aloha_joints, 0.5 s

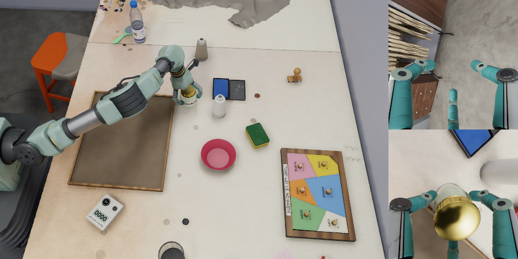R joints -26 119 -2 73 -90 78 -54, 406 -693 824, 2 -24 -97, -94 -34 6, 66, tips 0 -41 146, 35 20 146, -37 21 147. L joints 61 0 48 138 -8 -128 69, 344 568 889, 28 74 -61, 70 -59 -40, 73, tips 0 45 146, 39 -22 146, -39 -22 146. Torso joints 158. Base. Camera -467 -787 1987, 52 4 -85, 7 -100 -1
[1.065, 0.000, 0.843, 2.405, -0.146, -2.231, 1.209, 0.52, 0.000, 0.045, 0.146, 0.039, -0.022, 0.146, -0.039, -0.022, 0.146, -0.459, 2.081, -0.032, 1.277, -1.579, 1.369, -0.942, 0.47, 0.000, -0.041, 0.146, 0.035, 0.020, 0.146, -0.037, 0.021, 0.147, 0.158, 0.000, 0.000, 0.000]

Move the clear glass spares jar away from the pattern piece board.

[1.065, 0.001, 0.843, 2.403, -0.147, -2.231, 1.210, 0.52, 0.000, 0.045, 0.146, 0.039, -0.022, 0.146, -0.039, -0.022, 0.146, 0.210, 2.094, -0.608, 1.612, -1.676, 1.361, -0.917, 0.36, 0.000, -0.026, 0.143, 0.015, 0.009, 0.141, -0.016, 0.009, 0.141, 0.157, 0.000, 0.000, 0.000]
